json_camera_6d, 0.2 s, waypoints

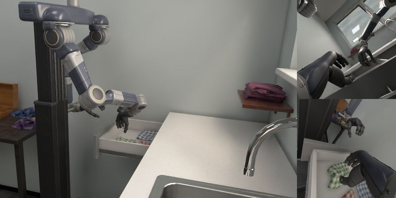R -152 170 1513, -12 93 35, -61 -35 71, 46, tips 15 17 124, 21 78 125, 4 77 126, -12 77 122, -28 80 109. L -303 82 1632, 82 56 -11, -49 80 35, 41, tips 15 -19 124, 21 -75 125, 4 -75 125, -13 -76 122, -27 -77 109. Base. Camera 1442, 5 -97 -25
{"right": {"position": [-0.152, 0.170, 1.513], "rotation": [-0.781, 0.132, -0.611, -0.613, -0.348, 0.709], "gripper": 0.046, "thumb": [0.015, 0.017, 0.124], "index": [0.021, 0.078, 0.125], "middle": [0.004, 0.077, 0.126], "ring": [-0.012, 0.077, 0.122], "little": [-0.028, 0.080, 0.109]}, "left": {"position": [-0.303, 0.082, 1.632], "rotation": [-0.283, 0.231, -0.931, -0.494, 0.797, 0.347], "gripper": 0.041, "thumb": [0.015, -0.019, 0.124], "index": [0.021, -0.075, 0.125], "middle": [0.004, -0.075, 0.125], "ring": [-0.013, -0.076, 0.122], "little": [-0.027, -0.077, 0.109]}, "base": [0.000, 0.000, 0.000]}

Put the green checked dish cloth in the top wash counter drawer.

{"right": {"position": [-0.152, 0.174, 1.514], "rotation": [-0.690, 0.170, -0.704, -0.715, -0.307, 0.628], "gripper": 0.046, "thumb": [0.015, 0.017, 0.124], "index": [0.021, 0.078, 0.125], "middle": [0.004, 0.077, 0.125], "ring": [-0.013, 0.077, 0.122], "little": [-0.028, 0.080, 0.109]}, "left": {"position": [-0.303, 0.082, 1.631], "rotation": [-0.283, 0.230, -0.931, -0.494, 0.797, 0.347], "gripper": 0.041, "thumb": [0.015, -0.019, 0.125], "index": [0.021, -0.075, 0.125], "middle": [0.004, -0.076, 0.125], "ring": [-0.013, -0.075, 0.122], "little": [-0.027, -0.077, 0.109]}, "base": [0.000, 0.000, 0.000]}
